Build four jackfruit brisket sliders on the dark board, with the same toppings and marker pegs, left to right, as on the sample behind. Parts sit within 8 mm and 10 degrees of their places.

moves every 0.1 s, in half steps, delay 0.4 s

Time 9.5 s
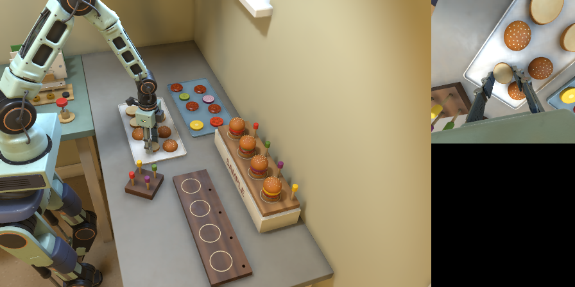C543 R450753511500600500526500597048e411604495

R548480444
R562494427
R565500422
R567502420
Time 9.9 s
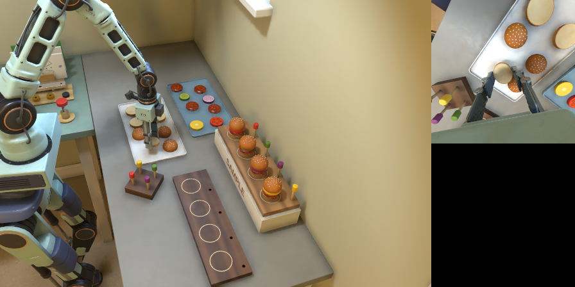C543 R452743509500600500526500597048e407599490

R569500418
R569500416
R567502418
R569502418
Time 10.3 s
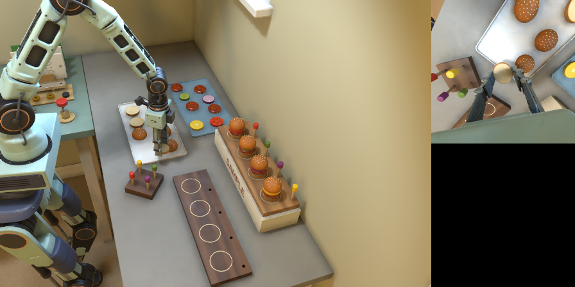C543 R465742493500600500526500597048e415600482

R565502422
R553508434e531524478
R538512455
R521510479
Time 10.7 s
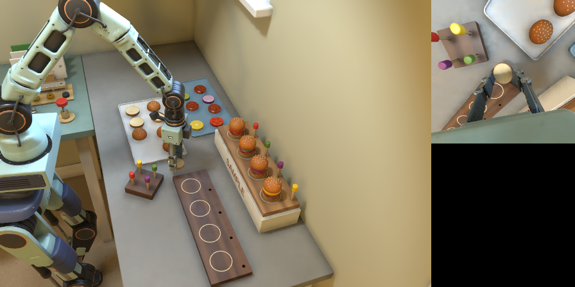C543 R478742477499600500526500597048e422603475

R507506493
hold
R500502500
hold
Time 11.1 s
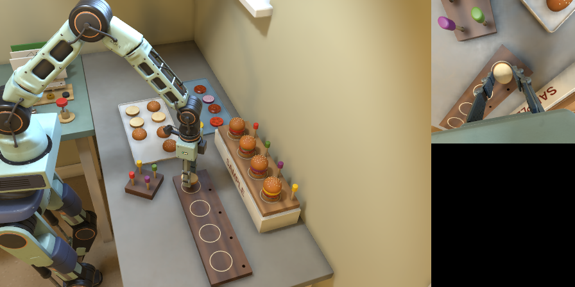C543 R489744463499600500525500597048e429609469

R500500500
hold
R498504502
R498512502
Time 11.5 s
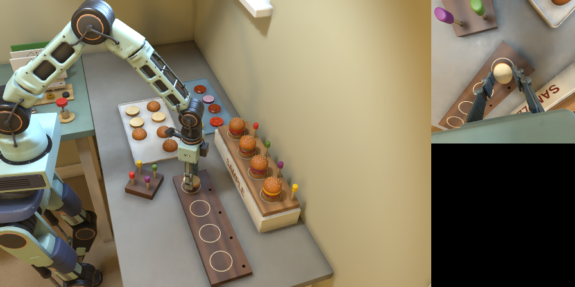C543 R490745462500600500526500597048e430610469

R498520502
R498522500
R498516500
R500510500
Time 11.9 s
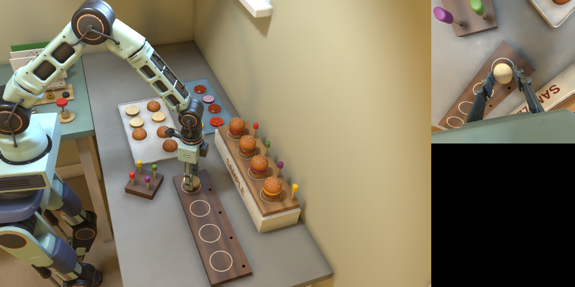C543 R490746462500600500526500597048e430610469

hold
hold
R500502500500500500522
hold
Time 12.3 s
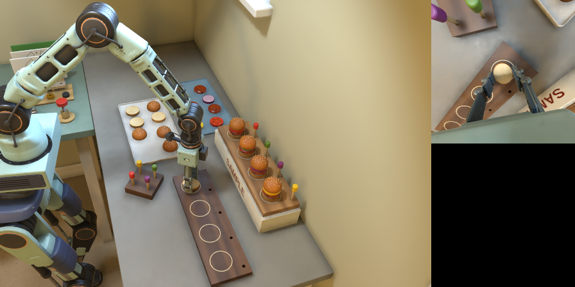C543 R490749462500600500526500597048e432612469

hold
hold
hold
hold
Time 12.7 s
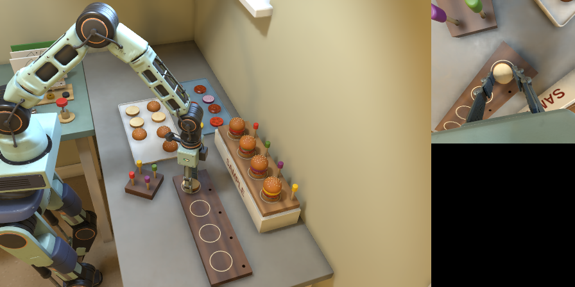C543 R490750462500600500526500597052e432612469

R500492500
R500478502
R494470515
R483468536
R474474561
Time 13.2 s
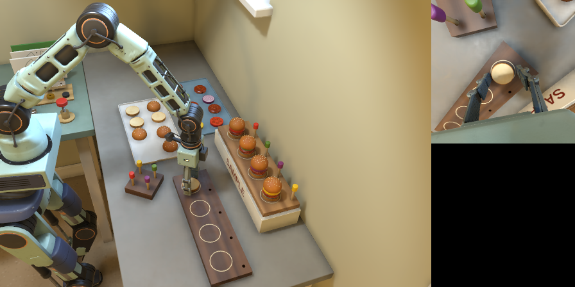C543 R490750462500600500526500597070e432612469

R467482580
R462492592
R462498594
R462500594
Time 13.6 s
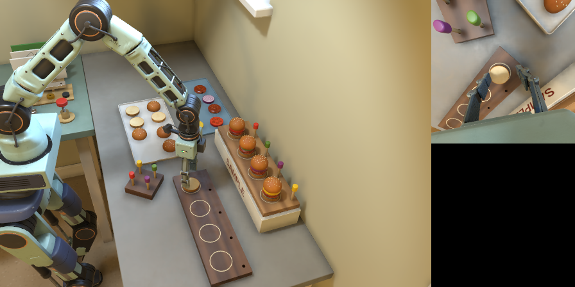C543 R487743470500600500526500597070e426607473

R462500594
R460500594
R459500596
R462500594
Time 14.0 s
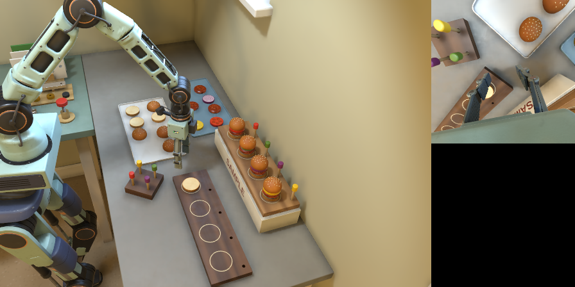C543 R479742490500600499526500597070e420605483

R462500592
R462500592
R462500594502500500500
R462500594
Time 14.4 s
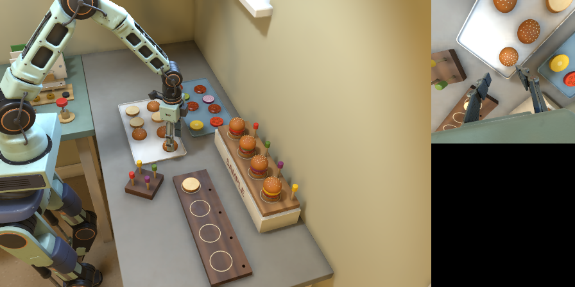C543 R471741508500600499526501597070e415604490

R461500596
R462500592
R464500590
R465504582
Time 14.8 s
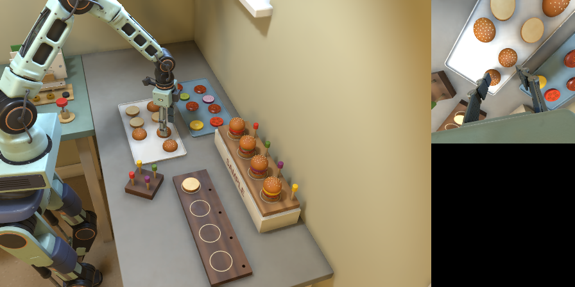C543 R463742528500600500526500597070e410606500

R474512563
R485514536
R496512516
hold
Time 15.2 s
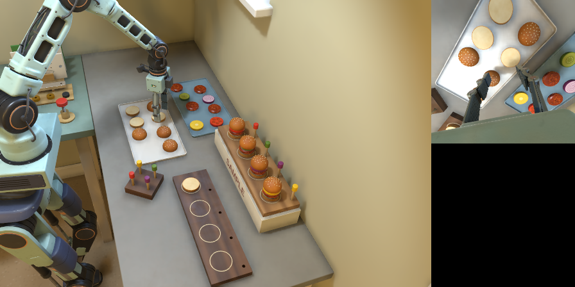C543 R455742549500600499526500597070e404609509

R500502498
hold
R500500500
hold
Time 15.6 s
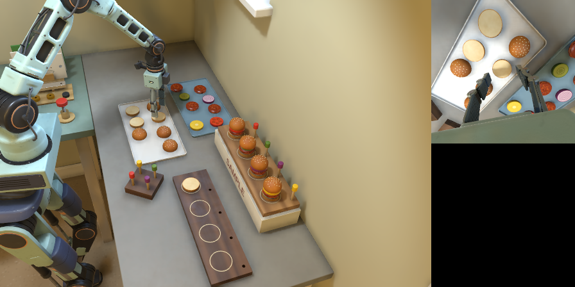C543 R452744556500600500526500597070e403613514

R500506500
R498516498
R499528496
R500538498
R500538500
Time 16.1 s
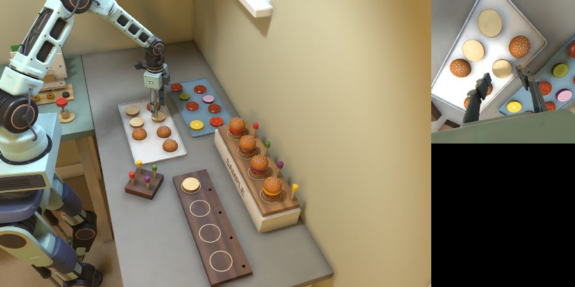C543 R452745556500600500526500597070e403613514

R500524502
R498510500
hold
hold
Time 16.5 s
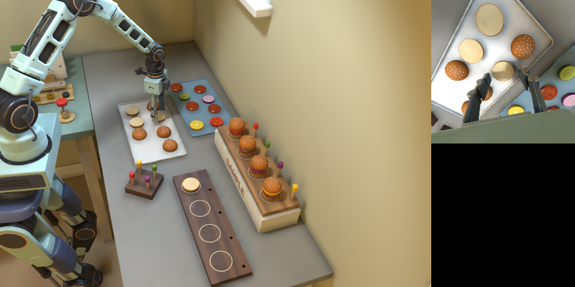C543 R452751555500600500526500597070e405616516

hold
R500500500500500500477
hold
hold
hold
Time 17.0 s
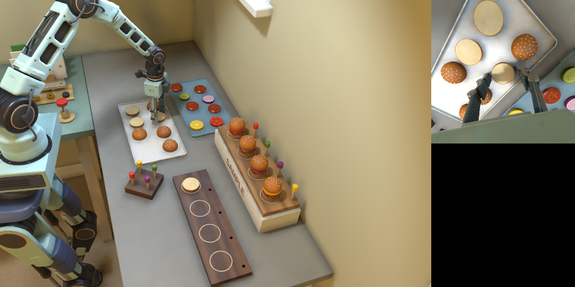C543 R452753555500600500526500597070e406617517

hold
hold
R500492500500500500492
R500476500
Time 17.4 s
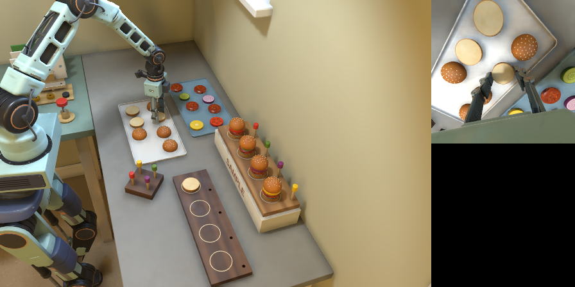C543 R452753555500600500526500597056e406617517

R503458496
R506448487
R515452464
R527466433
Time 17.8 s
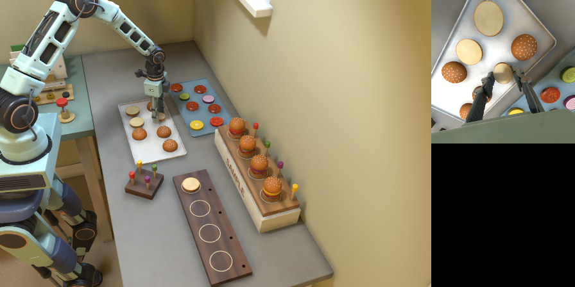C543 R452752555500600500526500597048e405617516

R536482410
R541494401
R541502401
R541504402
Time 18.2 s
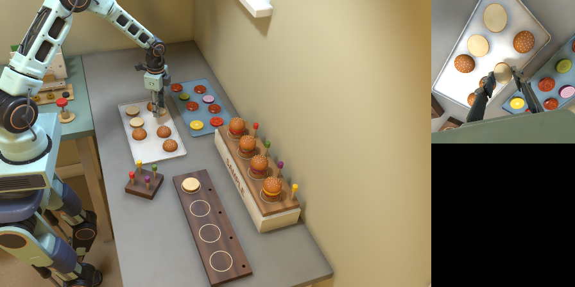C543 R455741547500600500526500597045e404609509

R539502400
R539502402e523494463
R541502399
R541502401
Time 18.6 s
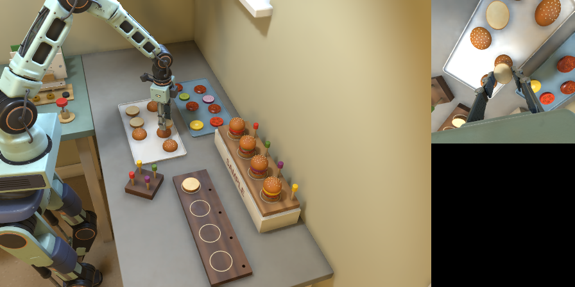C543 R463741528500600500526500597045e408606501

R541502401
R541502401
R541502401
R541502399
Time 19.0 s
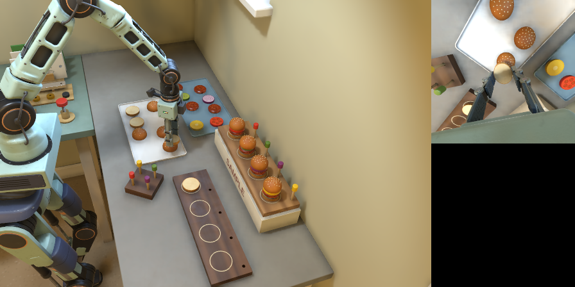C543 R472741504500600500526500597045e416604489

R539504400498500500500
R541502401
R541500402
R541502399
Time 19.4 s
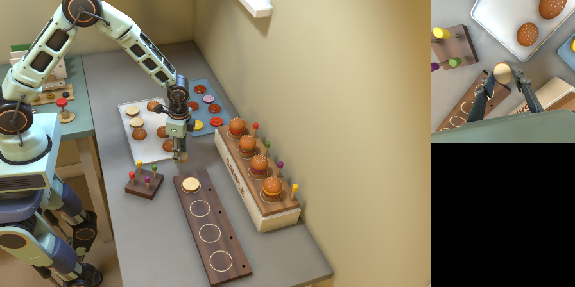C543 R481742482500600501526499597045e422605478

R541504401
R541502402
R536506412
R527512433
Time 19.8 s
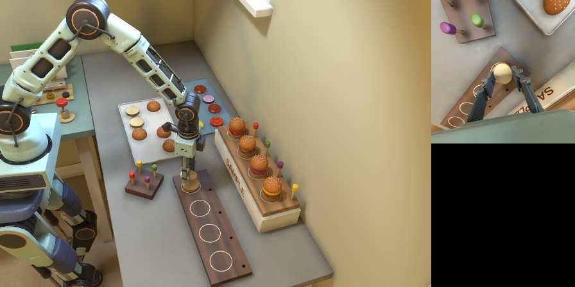C543 R488742462499600500526500597045e427607470

R518514456
R509510481498500498500
R502504498
hold
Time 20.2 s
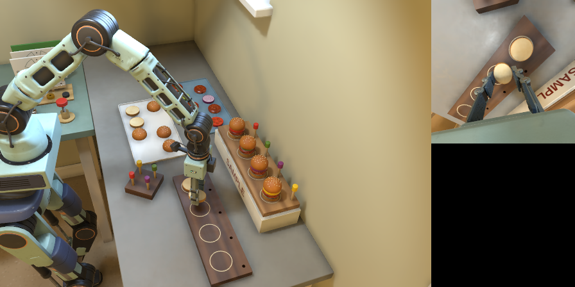C543 R497744441499600500526500597045e434613457

hold
hold
R500514502
R500526502
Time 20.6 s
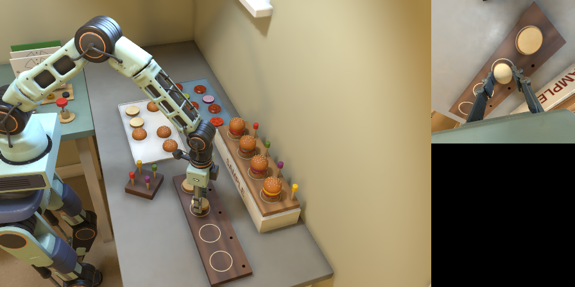C543 R498745439500600500526500597045e435614456

R500524502
R500510500
R500504500
hold
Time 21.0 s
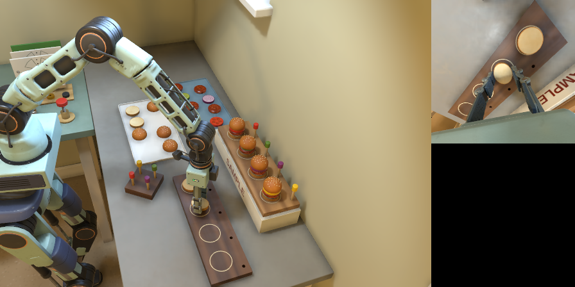C543 R498747439500600500526500597045e435615456

hold
R500502500500500500524
hold
hold
hold
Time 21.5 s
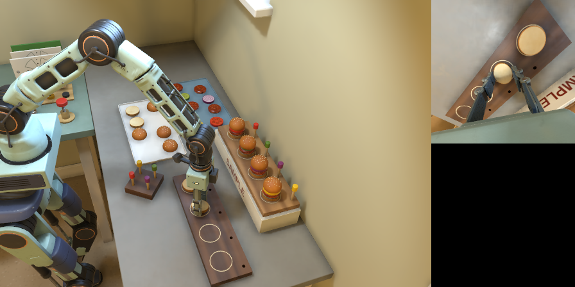C543 R498749439500600500526500597045e437616456

hold
hold
R498492500
R498476502
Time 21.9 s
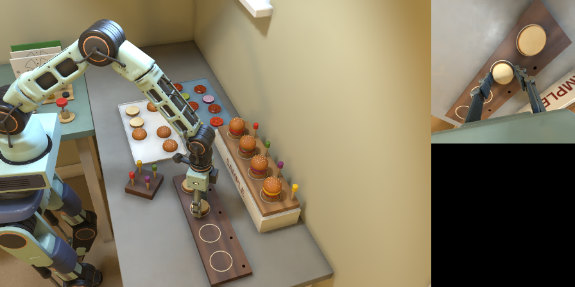C543 R498750439500600500526500597070e437617456

R490466517
R474466541
R459474567
R451486584
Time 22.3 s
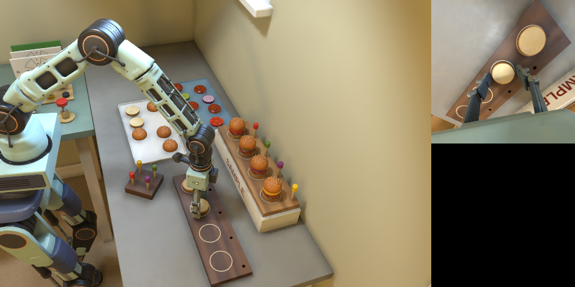C543 R497747439500600500526500597069e436615456

R446496590
R443500593502500502500
R441500593
R441500595
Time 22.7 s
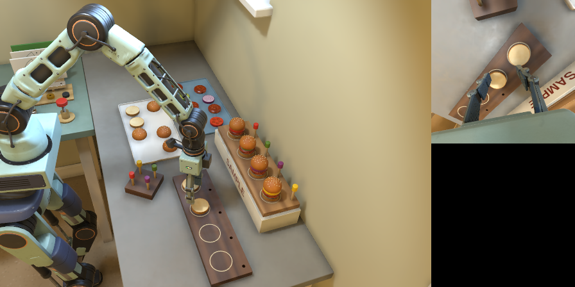C543 R491742450501600500526500597069e430609461

R443500593
R443500593
R443500593
R441500593
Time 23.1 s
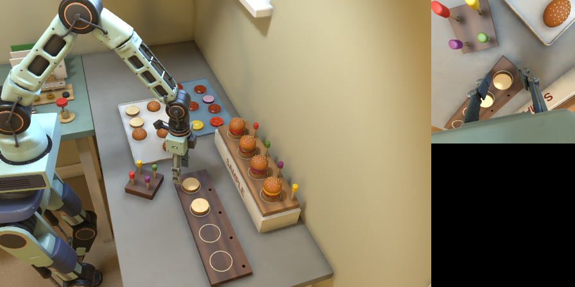C543 R479742470500600500526500597069e423604471

R441500593
R443500593
R443500593
R443500593
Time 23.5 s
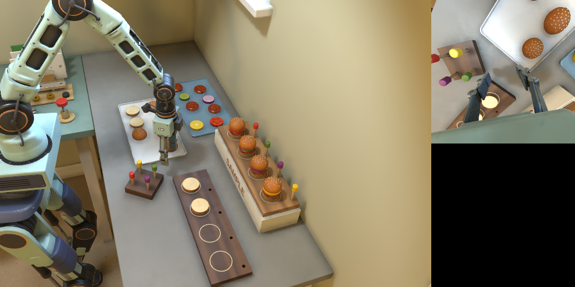C543 R467741490500600500526500597069e415600480

R443500593
R444500591e462506547
R441500593
R443500593
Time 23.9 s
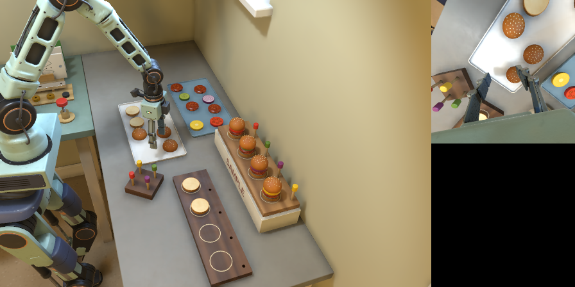C543 R454741514501600500526500597069e405599493

R446500592
R443500593502500502500
R444500591
R444500591
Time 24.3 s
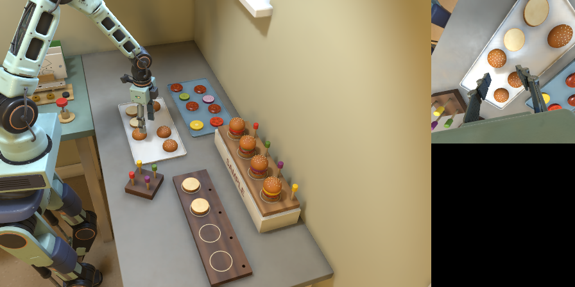C543 R442741534501600499526500597069e397601503

R449504582
R461512564
R479516540
R492512517
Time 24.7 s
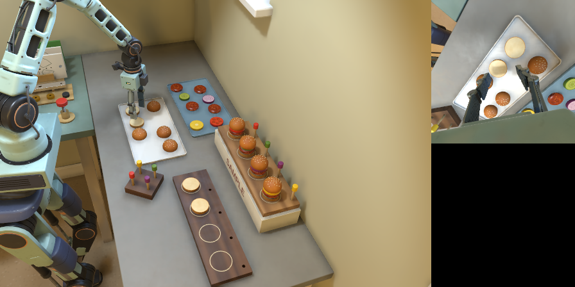C543 R431741551500600500526500597069e391603509

R497504504
hold
hold
hold
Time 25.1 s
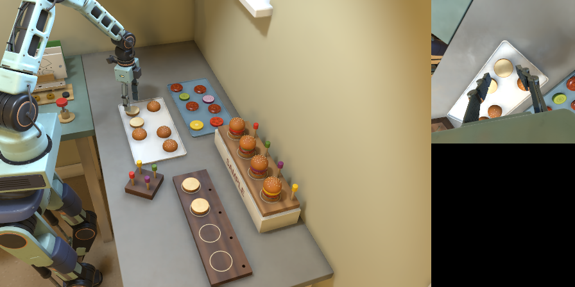C543 R424744564500600500526500597069e387608517

R500512500
R502524500
R502536500
R502540500
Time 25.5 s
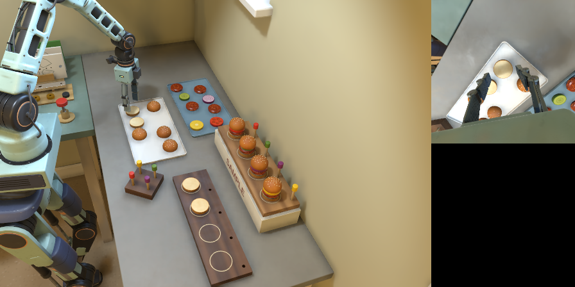C543 R424744564500600500526500597069e387608517

R500530500
R500516500
hold
R500502500
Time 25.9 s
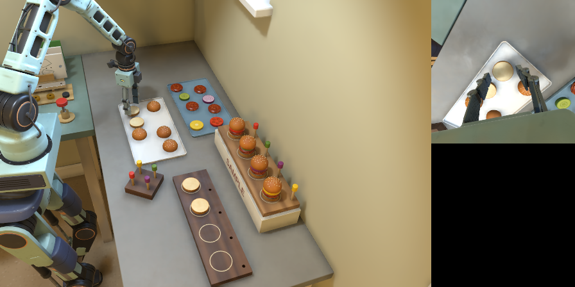C543 R424751564500600500526500597069e389612520

hold
hold
R500500500500500500477
hold
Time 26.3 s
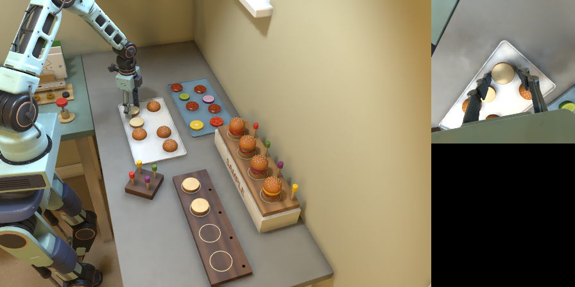C543 R424753564500600500526500597069e390613521

hold
hold
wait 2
R500492498
R501476496
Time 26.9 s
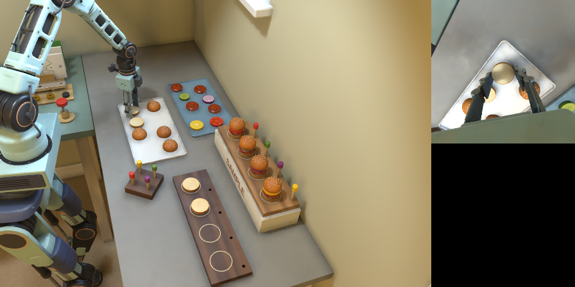C543 R424753564500600500526500597054e390613521

R508458483
R524450457
R539454432
R550468414
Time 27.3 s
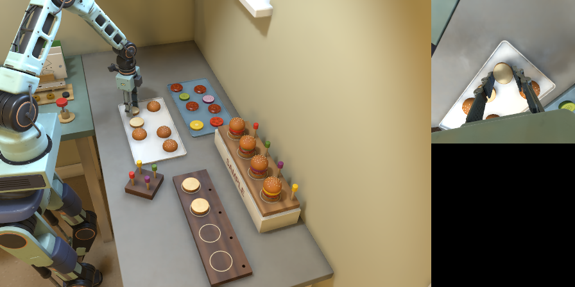C543 R424753563500600500526500597048e389613521

R552484408
R555494406
R555498406
R555500404
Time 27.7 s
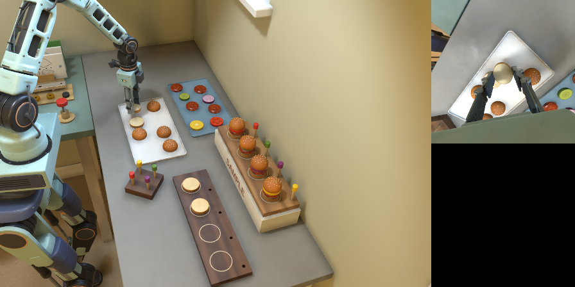C543 R430742553500600501526499597048e391603509

R555502404
R555502406
R553502406
R553502406
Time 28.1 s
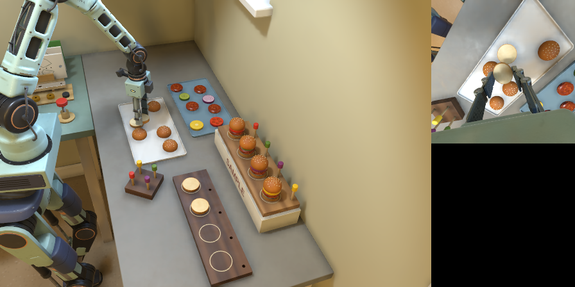C543 R442741532499600501526499597048e399599499

R555502406498500498500
R555502404
R555502406
R557502405
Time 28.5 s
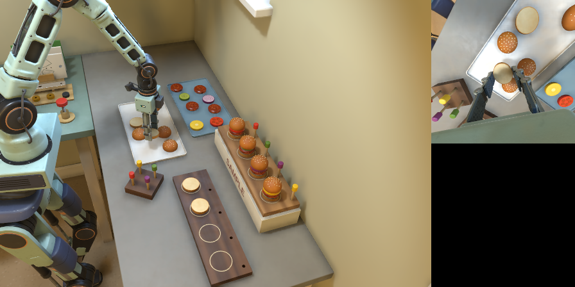C543 R452741514499600501526499597048e405598492

R555502406
R553500404
R555500406
R555502406
